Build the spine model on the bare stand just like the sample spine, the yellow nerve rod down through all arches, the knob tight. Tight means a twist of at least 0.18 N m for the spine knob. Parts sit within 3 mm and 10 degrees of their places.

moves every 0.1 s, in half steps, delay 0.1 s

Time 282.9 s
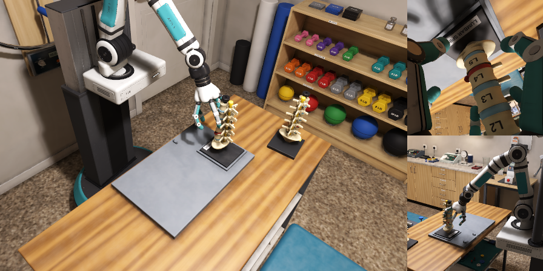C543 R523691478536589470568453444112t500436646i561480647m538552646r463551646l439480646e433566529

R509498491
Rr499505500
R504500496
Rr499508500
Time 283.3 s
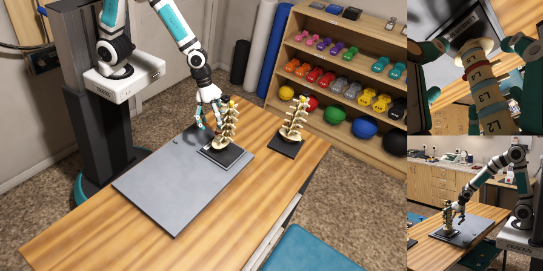C543 R525691477536588470568453444110t500436646i561480647m538552646r463547646l439480646e435566529

Rr498509500
Rr498510500
Rr498510500
Rr498510500
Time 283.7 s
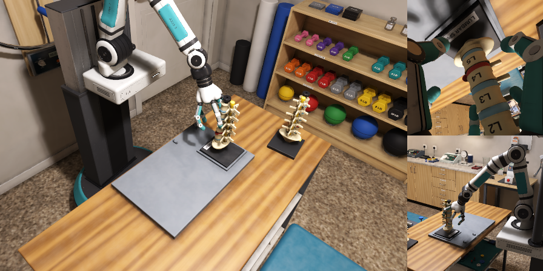C543 R525691477536588470568453444111t500436646i561480647m538552646r463549646l439480646e435566529

Rr498510500
hold
Rr497509500
hold
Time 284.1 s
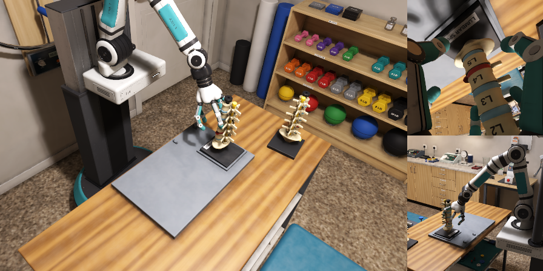C543 R525691477536588470568453444113t500436646i561480647m538552646r463552647l439480646e435566529

hold
hold
R496500500
R494500503r497506499
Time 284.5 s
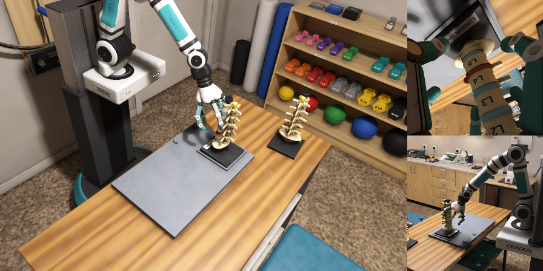C543 R525691477536588470568453444114t500436646i561480647m538552646r462554647l439480646e435566529

R492500503
R492498505
R492498505r498506499
R494498505
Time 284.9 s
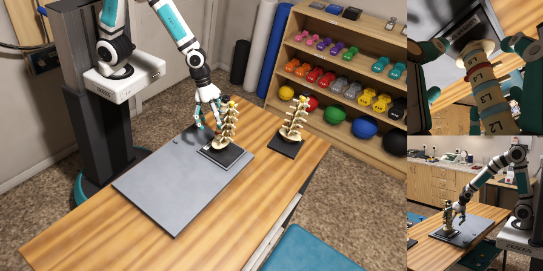C543 R523691478536588470568453444114t500436646i561480647m538552646r461553647l439480646e434566529

R492498505
R489498507r500503499
R476498517r501501500
R465500526r502496500
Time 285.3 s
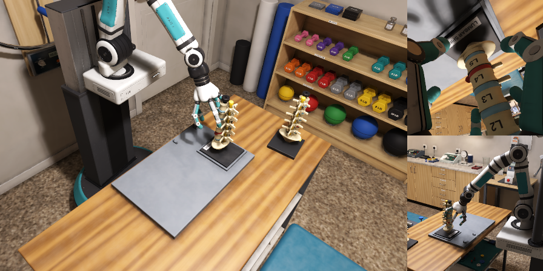C543 R522691480536588470568453444117t500436646i561480647m538552646r460558646l439480646e432566530

R463498528r502495500
R466498524r501495500
R479500514
hold
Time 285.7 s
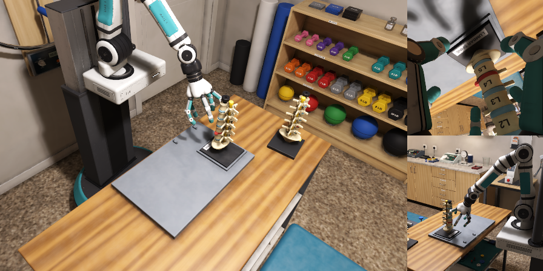C543 R515691485536588470568453444114t500436646i561480647m538552646r462554646l439480646e426565533

hold
hold
R498498498
hold
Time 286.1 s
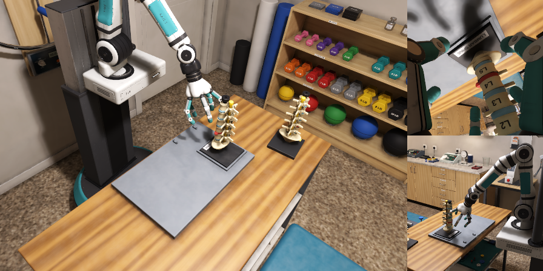C543 R515691485536588470568453444113t500436646i561480647m538552646r462553646l439480646e425565534

R489488505
R474470519
R465444526502500504500
R465418526507500509500
